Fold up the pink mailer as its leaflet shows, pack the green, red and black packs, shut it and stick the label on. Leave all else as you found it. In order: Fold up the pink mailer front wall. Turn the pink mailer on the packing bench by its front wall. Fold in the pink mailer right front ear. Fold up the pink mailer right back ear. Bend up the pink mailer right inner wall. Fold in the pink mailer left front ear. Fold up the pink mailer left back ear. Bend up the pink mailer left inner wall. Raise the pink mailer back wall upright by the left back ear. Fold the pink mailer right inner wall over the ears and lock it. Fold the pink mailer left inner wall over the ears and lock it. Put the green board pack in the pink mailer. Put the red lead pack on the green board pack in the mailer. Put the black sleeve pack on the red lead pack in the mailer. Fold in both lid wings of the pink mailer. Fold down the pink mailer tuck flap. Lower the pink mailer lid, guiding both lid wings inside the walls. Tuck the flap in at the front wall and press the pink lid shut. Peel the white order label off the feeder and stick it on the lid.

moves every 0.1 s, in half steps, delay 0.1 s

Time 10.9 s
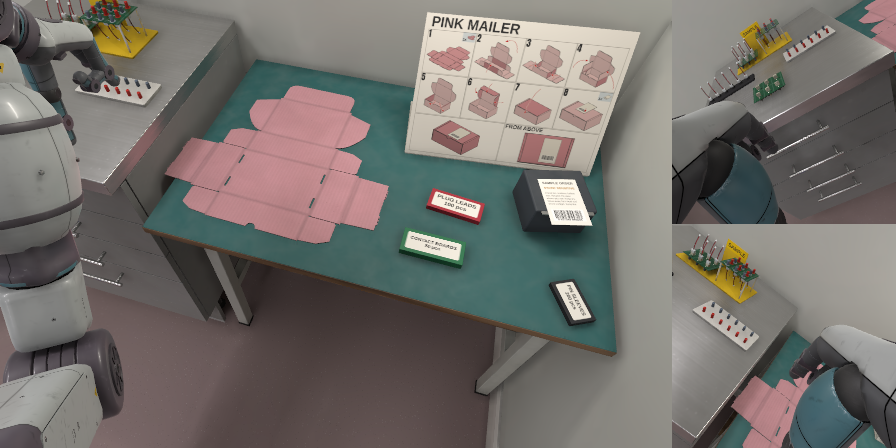C556 R408613379500600500517500598085t521486652i522628653m508554593e418645284 L310640345499600500482500402085t521514652i522371653m508446593e267626220

R567560493508506498500t500506501i500493501e635556481 L581500544502528501500t500494501i500514502
R589582495508506498500t500509501i500490501e672562470 L603500557501534503500t500491501i500515501
R589578495507506500500t500510500i500490500e676546468 L608496558502534501500t500490500i500512500
R584576492507506500500t500511500i500492499e678532460 L604496555502534501500t500489500i500505500
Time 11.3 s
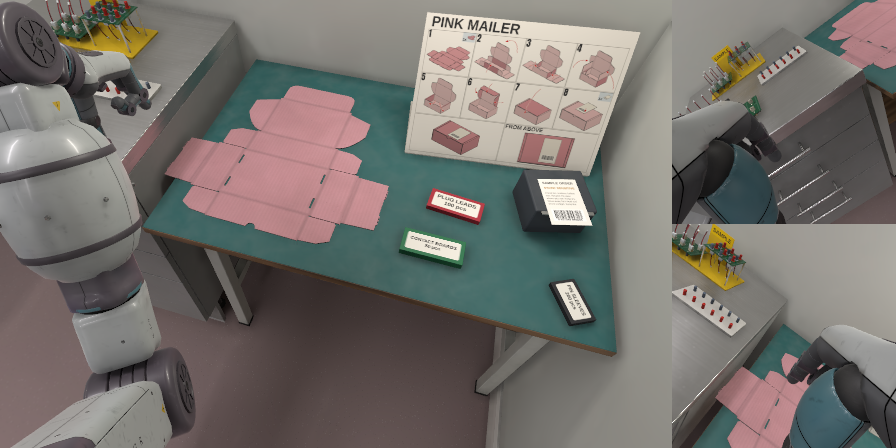C556 R423627378502600506521494598069t522496653i522616655m508554593e449656279 L328640355498600500462500408067t522504653i522388654m508446593e261622240

R579576489509506501500t500511500i500492499e679520454 L599498552503534499500t500489500i500504500e499496614
R581576490509506501500t500511500i500491500e679506451 L598498554503534499500t500494500e514506613
R583578489507506500500t500510499i500490496e654502441 L601500553503534499500t500498500e527514611
R584576492509506501500t500510494i500490490e610504426 L604498555503534499500t500495500i500505500m500500499e538518611
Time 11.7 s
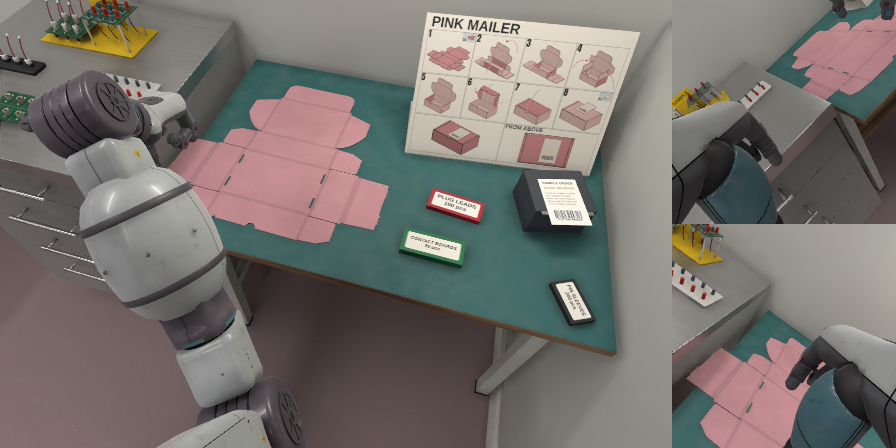C556 R439642376504599512525488596050t522509653i522605654m508554593e484658269 L349640365497600502441500420056t522495653i522392654m508446593e263622264

R582580491509506501500t501511487i500494492 L603500554503534499500t500497500i499500500m501500500e552524608
R581578490508506498500t501506491i501496492 L601498553503534499500e563526605
R579576489509506496500t500500497i501497494 L602498552503534499500m500500501e570526600
R578578491510506499500t501501496 L601498553503534499500i500499500e575524596
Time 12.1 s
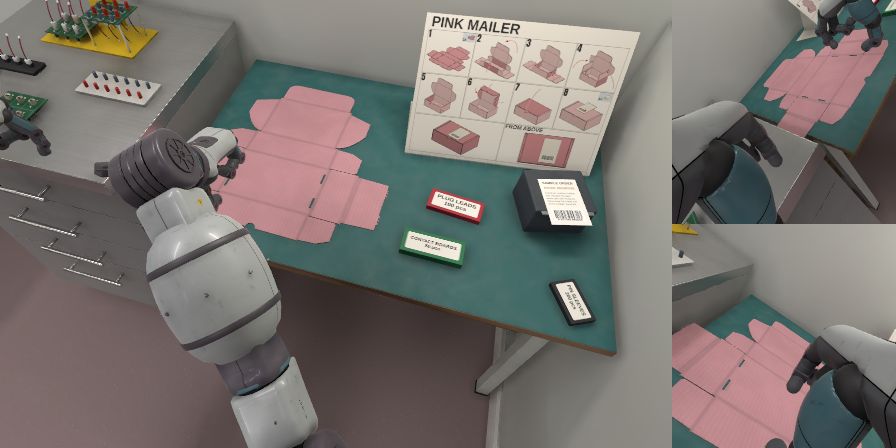C556 R456658375506598517529482594036t523519643i523596643m508554593e498659251 L370640377497600504423500436053t522492653i521392654m509446593e275627287

R573574490510504499500t501502495i501498495 L601500553503534499500
R548546494t500502496i500500499 L601498553503532499500
R518516497503502499500t500501498 L601498553503532499500
L599502552502534501500
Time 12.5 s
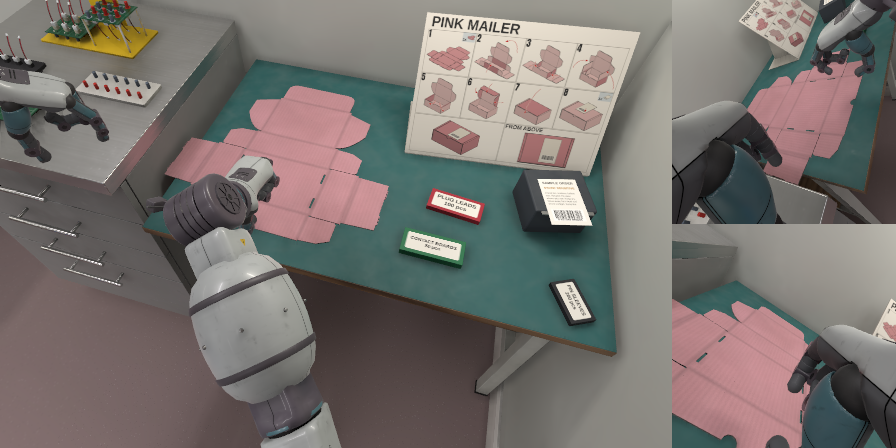C556 R466668374507597522531477592034t523521639i523595639m508554593e503659241 L391639388497600506410500457053t522492653i521392654m508446593e292630306

L596508553502534501500
L597514551503532499500
L597522551504532500500
L595532548504530500500
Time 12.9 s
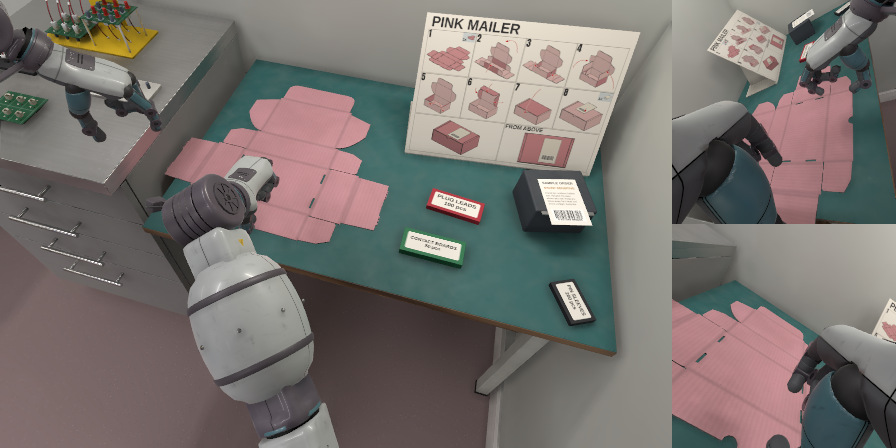C556 R466668374507597521531477592034t524521638i523596640m508554593e503659241 L411643399498600508402499480053t522492653i521392654m508446593e311629322

L592540548503530499500
L588548548503530499500
L586552547502528501500
L587554545503528502500
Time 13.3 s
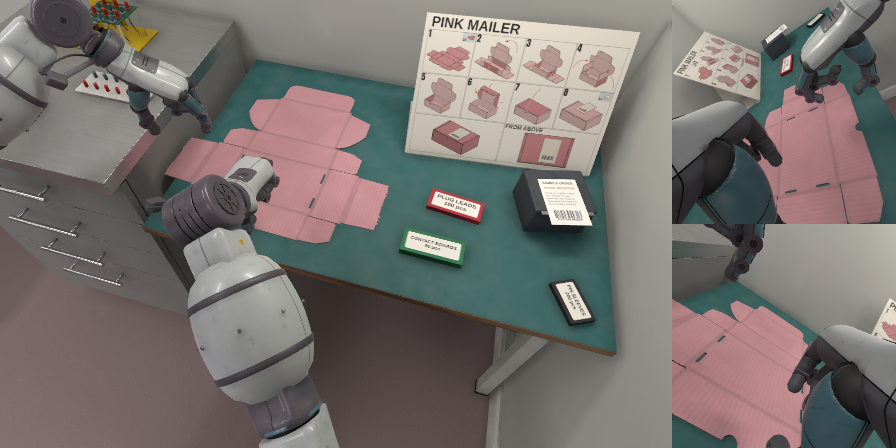C556 R466668374507597521531477592034t524521638i523596640m508554593e503659241 L430652409499600509400498502053t522492653i521392654m508446593e330626332

R500500500 L587554545504528500500
L579556540503526499500
L566562535503522499500
L539570521
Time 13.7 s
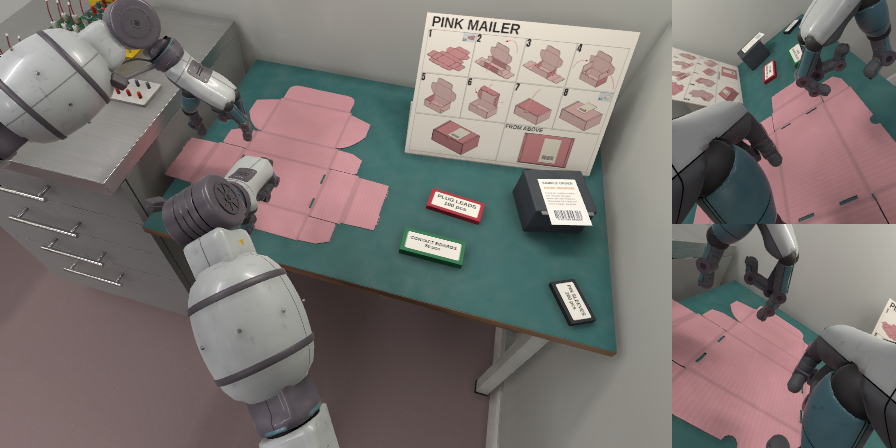C556 R466668374507597521531477592034t524521638i523596640m508554593e503659241 L447664418500600510402498521053t522492653i521392654m508446593e350622339

L515568509503504499500
L502546501
hold
hold
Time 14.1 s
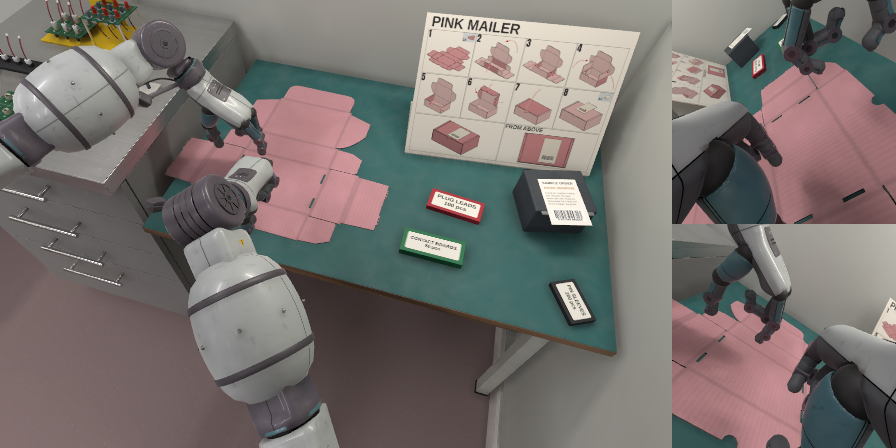C556 R466668374507597521531477592034t524521638i523596640m508554593e503659241 L449674419500599511403498523053t522492653i521392654m508446593e353623339

hold
hold
hold
R500540504 L493520503
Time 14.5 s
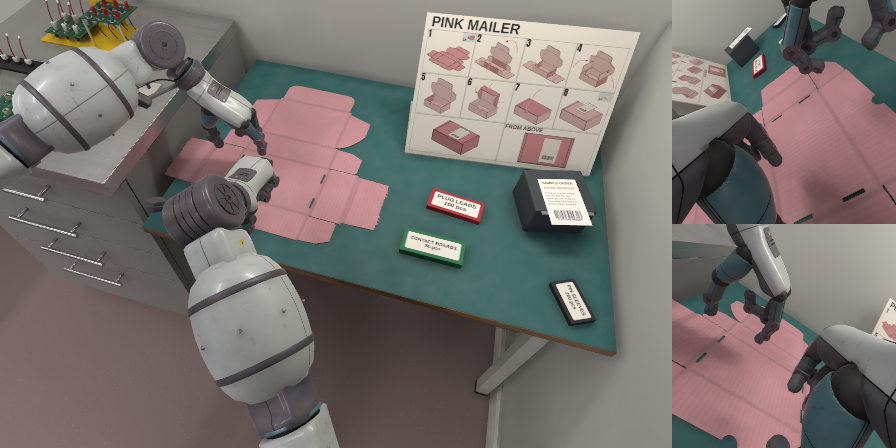C556 R466668374507597521531477592034t524521638i523596640m508554593e503659241 L449674419500599511403498523053t522492653i521392654m508446593e353623338

R500578507500498500500 L489540503
R500584507 L490550501
R502556508e500502488 L495538504
R503540507 L498530503
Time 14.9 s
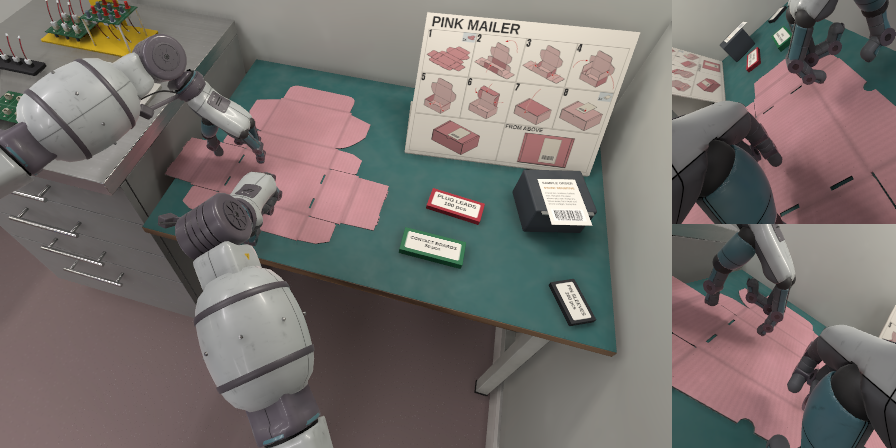C556 R466682376507597521530478593034t524521638i523596640m508554593e502660237 L447682420500599511403498523053t522492653i521392654m508446593e354625337

R502538504 L498530499
R501522503 L501526498
Rt500499501 L498532499
hold
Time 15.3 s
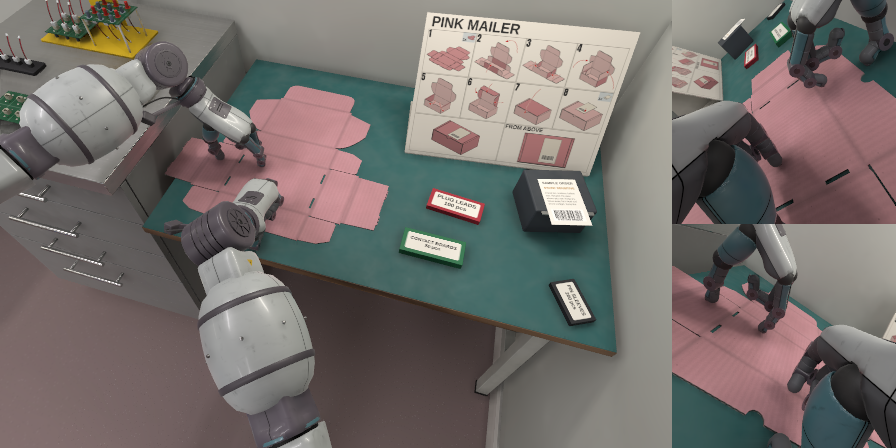C556 R466686376507597522530477593031t523523637i523596640m508554593e501660237 L447684419501599511403498523053t521493653i521393654m508446593e355625336

L497532501
Rt501496502 Li502499501
Rt501495503
R503510507t501494503 Li502498501
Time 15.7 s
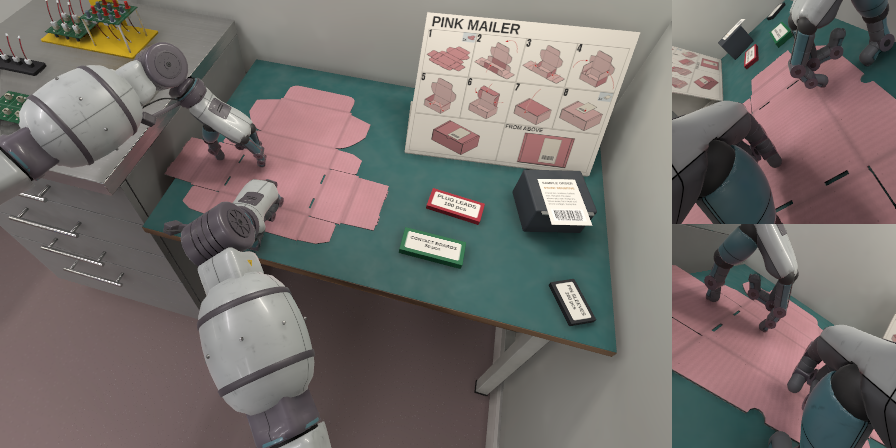C556 R466686375506598521530478593030t523524637i523596640m508554593e501660237 L447684419501599511403499523053t520493653i520393654m508446593e355626336

R505510515 L498534503
R509510524t500493503 L498536503498500503500t502498501i503498501
R509512531t500494503 Li503497501
R511512532t500496503
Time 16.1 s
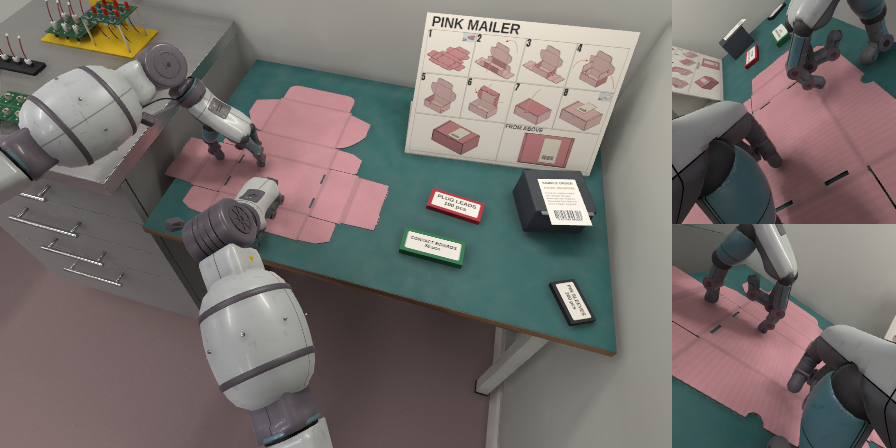C556 R466686377506598520530479593035t523520638i523596640m508554593e501660239 L447684419501599511403499522053t520493653i520393655m508446593e355625336

R509504524 Li503497500
R508494514 L499538502i503497500
R504484512505500499500t502499502 Lt502498501
R505470515508500498500 Lt502498501i503496501
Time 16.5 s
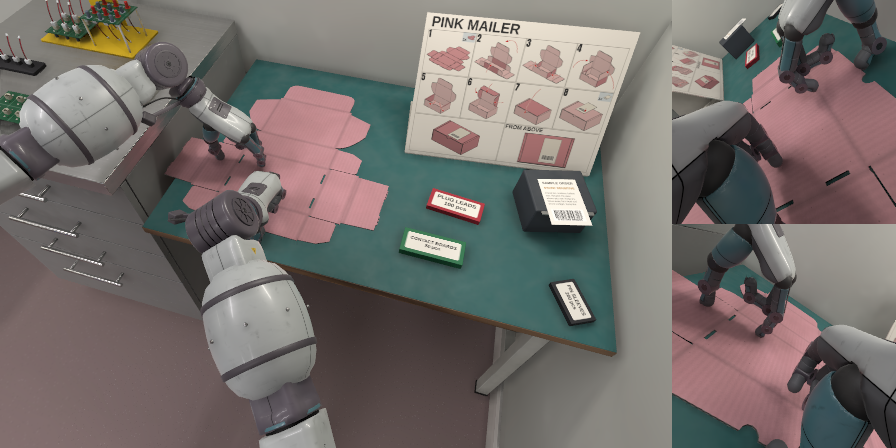C556 R467684380507598521530478593038t523516641i523596640m508554593e501660241 L447684420501599511403499522053t521493653i521393655m508446593e355626337

R505458519511500497500t501503499e508494507 Li503496500
R509450528512500496500t500505497e510494515 Lt502497500
R513452540515500495500t500507496e506494522 Lt501499500i501501500m500500499
R516460551514500497500t500509496e502494527 Lt500494500i500507501m500500496
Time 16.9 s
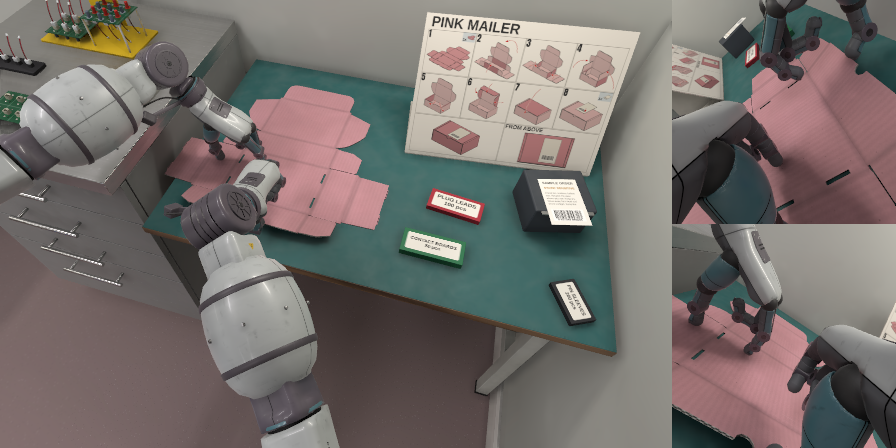C556 R469675383509595529529470591037t523518640i523596640m508554593e503659243 L447684420501599512402498522053t522493654i521392654m508446593e355626337

R518474560508500498500t500504498e502492539 Lt500490500i501510501
R521486562t500501500e501490545 Lt500493500i501507500m500500496
R521502566t500499500e499490548 Lt500494500i501505500m500500496
R523516567e498490546 Li501504500m500500496
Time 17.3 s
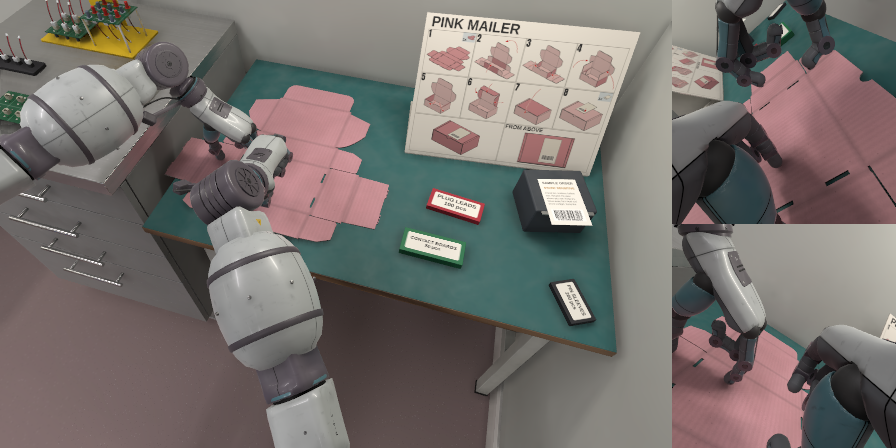C556 R472671396510594532529466589033t523522638i523596640m508554593e503657252 L448684419501599511403498523054t521494653i521393654m508445588e355625337

R522534564e496492542 Lt500495500i501503500m500500496
R519538558497500501500e495492536 Lt500496500i501501500
R511528537e496496523 Lm501500500
Re499498506 Li501501501m500500502
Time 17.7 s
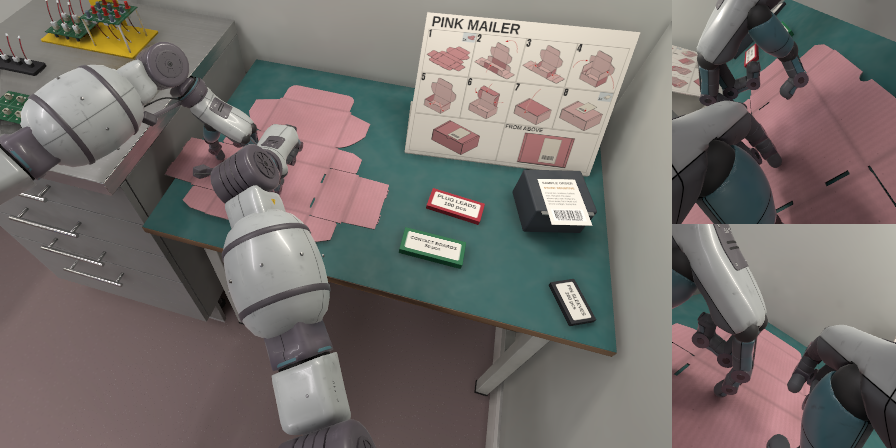C556 R476677406510595531529467590033t523521638i523596640m508554593e502656260 L448684420501599511403498523054t521494653i521393654m509445584e355625337

Lt500497500m500500503
Li501500501m500500503
Lm500500503
Lm500500503
R501508505
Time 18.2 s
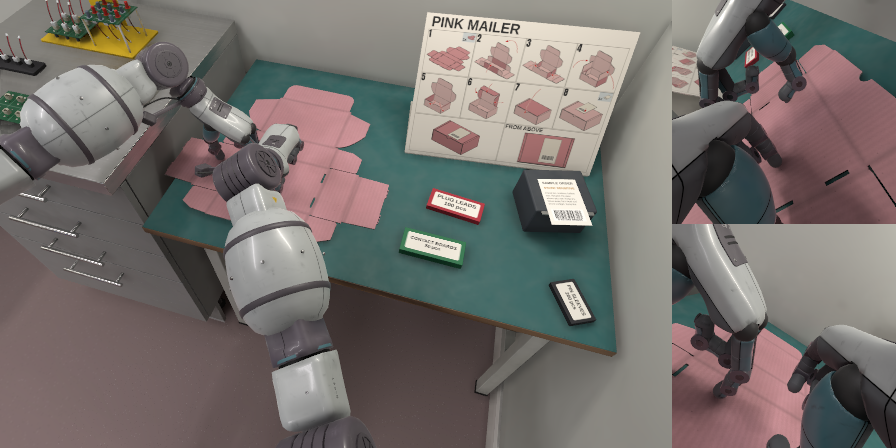C556 R476677406510594531529467590033t523521638i523596640m508554593e502656260 L447684420501599511403499523054t521493653i520393654m509446589e355625337

R502510508
R504510509 Lm500500501
hold
hold
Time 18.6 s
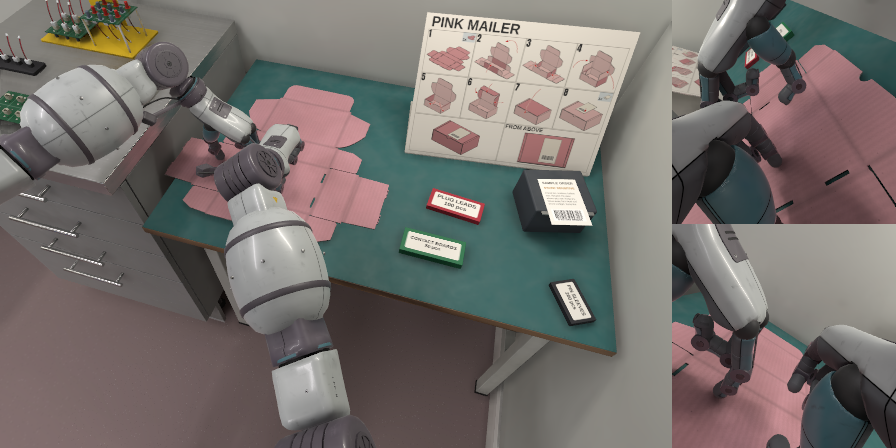C556 R476677407510594531529467590033t523521638i523596640m508554593e502655260 L447684420501599511403499523054t521493653i521393654m509446590e355625337

R498502499 Lm500500501
R490488471
R479474438497500501500
R473468421e510510448
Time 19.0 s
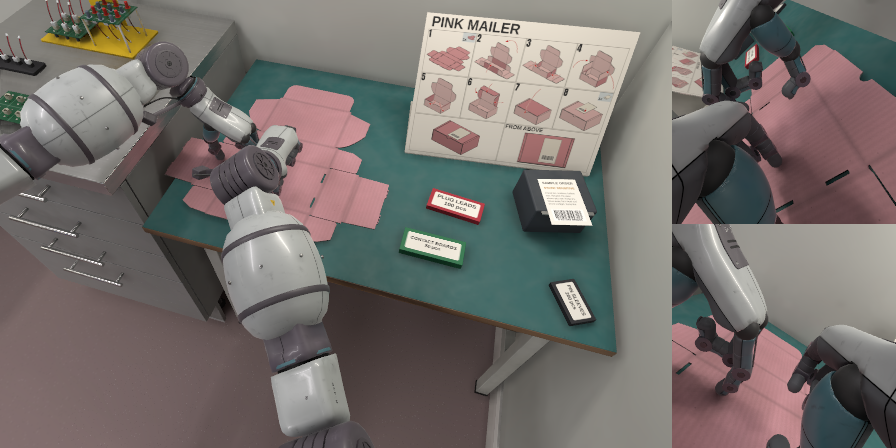C556 R474674400510595531529467590033t523521638i523596640m508554593e502657255 L447684420501599511403499523054t521494653i521393654m509446591e355625337

R472466418496500502500
R474468419495500501500
R472476423493496500500
R475506441490482501500
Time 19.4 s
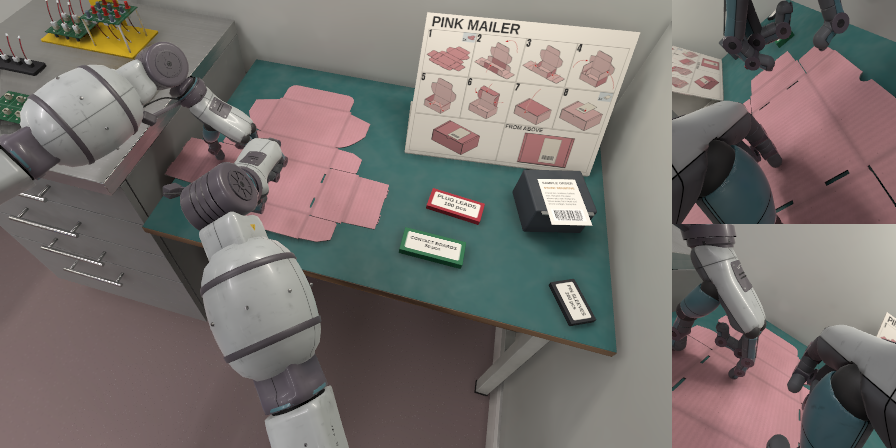C556 R468666382509595529528469591033t523521638i523596640m508554593e504658244 L447684420501599511403499523054t521493653i520393654m509446591e355625337

R480538463487470502500e552482471
R487562483487466502500e564474482
R490570497489466503500e558472493
R495568504491474504500
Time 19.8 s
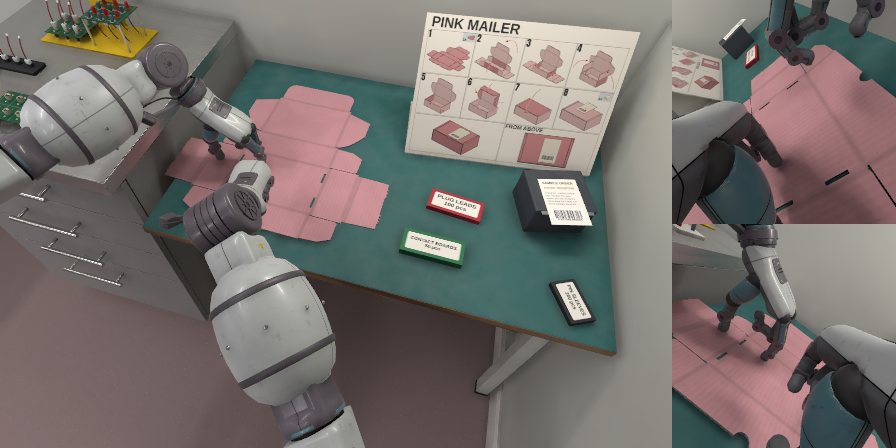C556 R463676376503597523507476597033t523521638i523596640m508554593e515654240 L447684420501599511403499523054t521494653i520393654m509446591e355625337

R499558509493484503500
R501550510
R503540511
R503526507
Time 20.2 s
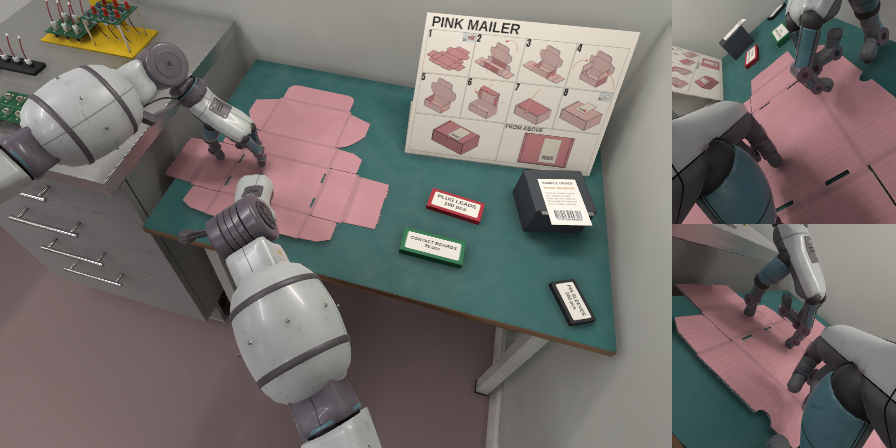C556 R463686377500598521501479598033t523522637i523596640m508554593e516653240 L447684420501599511403499523054t521493653i521393654m509446591e355625337

R503514507t500499501
hold
hold
R507514516500498500500t500498502
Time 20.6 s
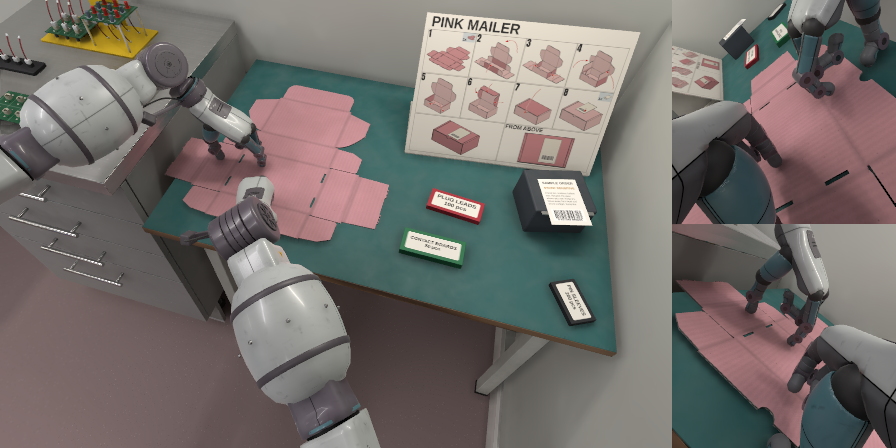C556 R463686377500598521501479598033t523522637i523596640m508554593e516653240 L447684419501599511403499523054t521493653i520393654m509446591e355625336

R510514527
R513516533
R511516532
R509508524t499499502
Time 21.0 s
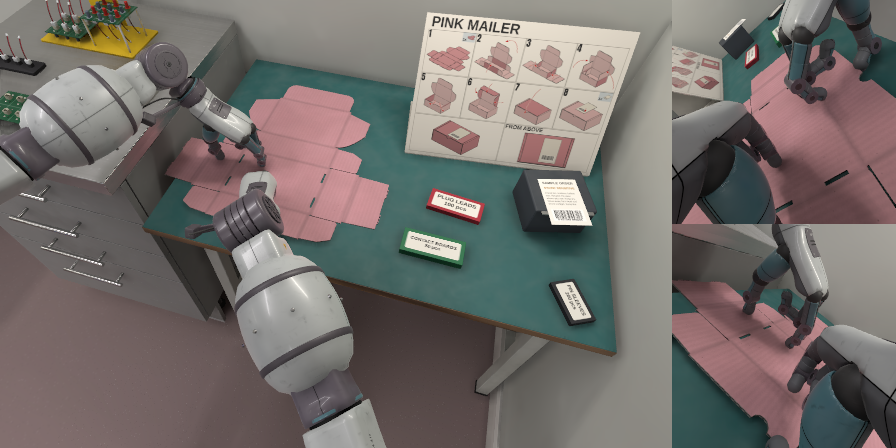C556 R464686381500598520500480598036t525518638i523596640m508554593e517652244 L447684419501599511403499523053t520493653i520393654m509446591e355625336

R508500519t498501502
R507488516507498500500t497503501
R506476517509498501500t497505500
R508464521512500500500t496507498
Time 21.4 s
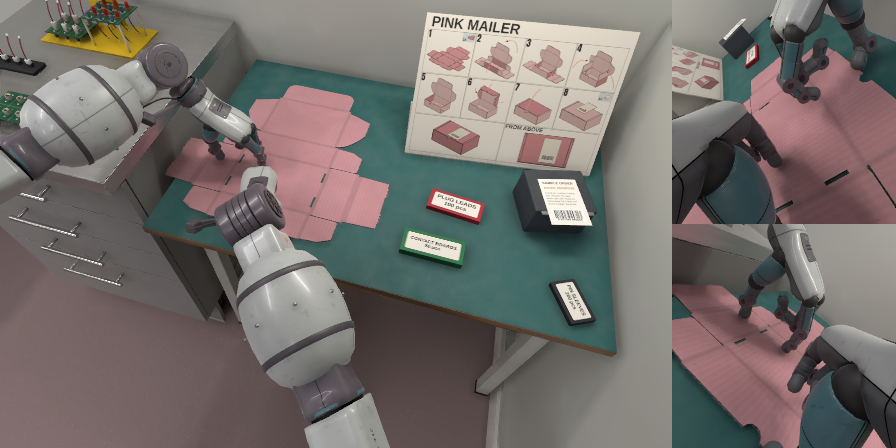C556 R464682382500598522499478598040t525515641i523596640m508554593e517652244 L447684420501599511403499523053t521493653i520393654m509446591e355626337

R512456531516500500500t496509497
R515458541517500499500t496510496
R518462552516500500500t497510495
R518476564512500500500t498510495e503492534
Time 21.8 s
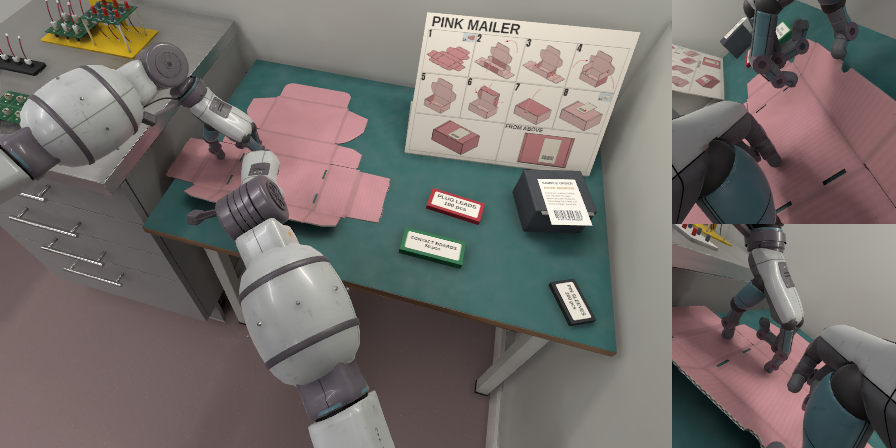C556 R467673388500595531499469595036t521518640i523596640m508554593e518651246 L448684420501599512402499522054t520494653i520392654m509446591e355625337

R520492572t500509495e501490545
R522514576e495492548
R523524574t501502499e492494544
R523534567t501500500e490496540
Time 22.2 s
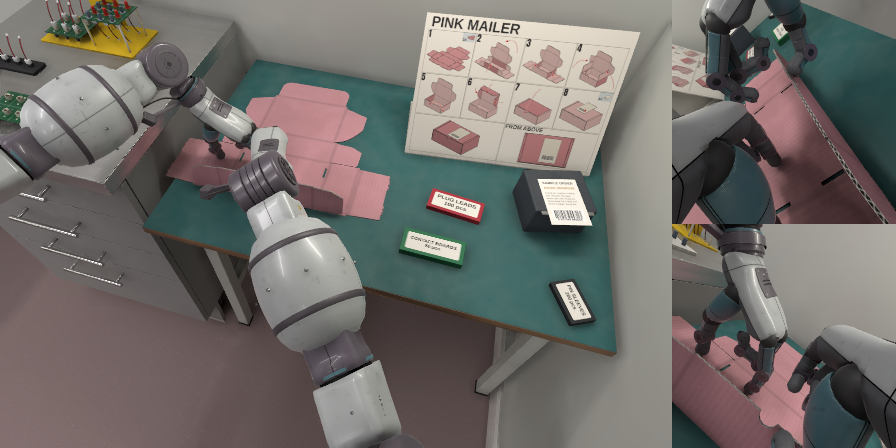C556 R470672401500594533499467594029t522526635i523596640m508554593e518649256 L447684420501599512402499522054t520493653i520392654m509446591e355625336

R519542558499500502500t501499502e490496536
R513532536t500498502
R508516519t499497503
Rt498500503
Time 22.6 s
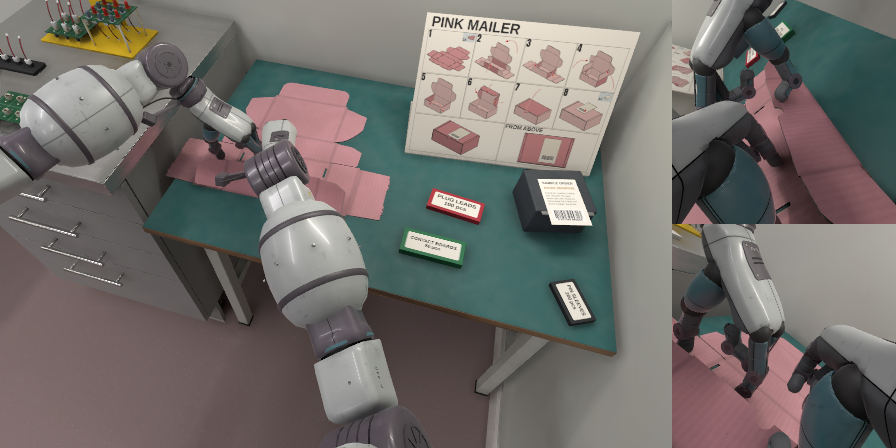C556 R473676408499595533499467595032t524522636i523596640m508554593e517648261 L447684420501599512402499522054t520493653i520391654m509446591e355625337

R505516508t497500503
R506516506501502498500t499501500i501498497 Lt502495501i502508501
R505508499501514498500i501495495 Lt502484501i503518500m500500498
R508498491503528499500t499500500i501495496 Lt503472499i504530498m500500496
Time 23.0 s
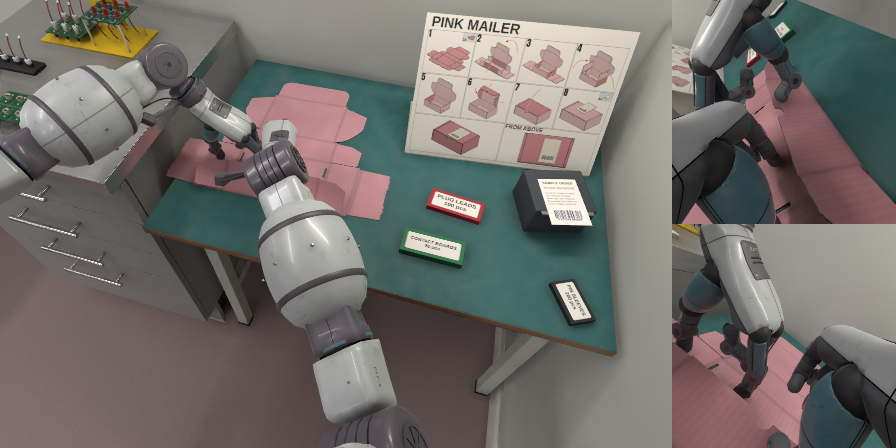C556 R473676408501595532503468595030t525523636i524593637m508554593e515649261 L448684420501599512402499522054t520494653i520392654m509446591e355626336

R509488482503534499500t499499500i501496498 Lt504461495i506539494
R505484475503532499500i500496500 Lm500500496
R497484459503522499500t500502500i501498499 Lt504474495i504523491m500500496
R492488444t500509499i501493498m500500497 L504530498497498498500i501504495m500500496
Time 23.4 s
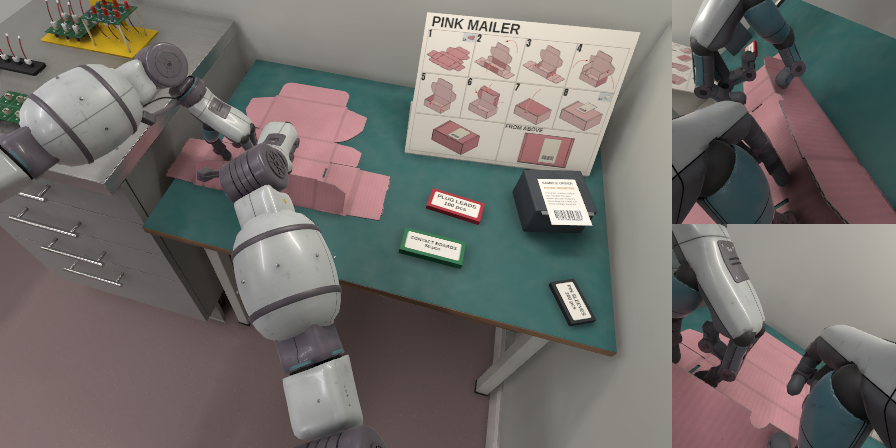C556 R474672402507594533522466591028t524523636i525588635m508554593e504656255 L446685420498599512403496522012t519470651i526430648m509446586e355625337

R499500443497502501500t501513497i502490496m500499496 L508504495495486492500i500498497m500500496
R512510456492500505500t501508498i501494498m500500496e525496466 L508474495495474490500t505485497i500498497m500500496
R522514467488498509500t501508496i501494499m500500496e534488478 L502444501495466490500t504516492i499484493m500499506
R524510475488498509500t500497499i499507503m500500504e532484486 L496432502495466490500t501516484i499482494m500500511
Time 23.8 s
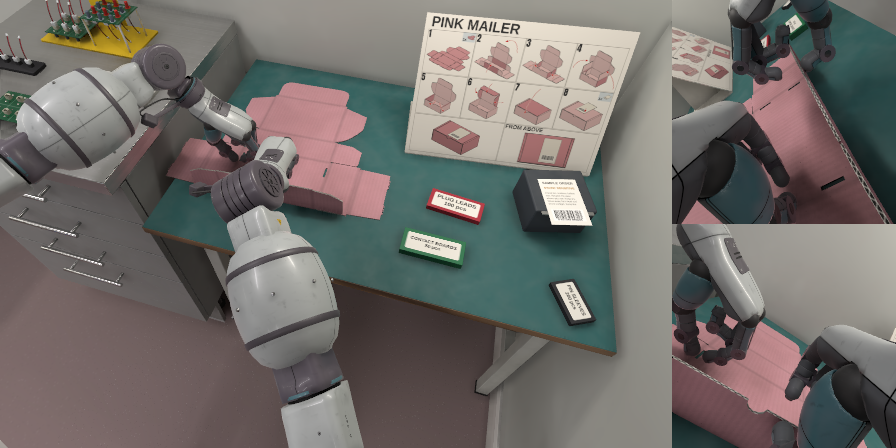C556 R476673392504595529524470592013t525534633i527580632m508554588e508656248 L448678420501600510400500506000t524457647i526427642m509445582e351628335

R516512481t499495500m500500505 L496470495495480492500t499514487i499485495m500501509
R505512491496500502500 Li500495496m500500505
Rt499498501i499502501 Lt500501498i500500497
L500508500
